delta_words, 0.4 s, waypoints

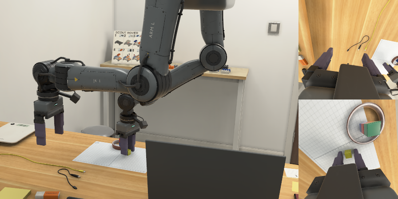R -72 608 1400, 0 100 0, 56 0 83, 36. L -308 448 1131, 0 100 0, 31 0 95, 94. Base. Camera 629, 1 27 96, 100 -2 0

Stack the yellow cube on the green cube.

R down 2 L right 0 B500500500
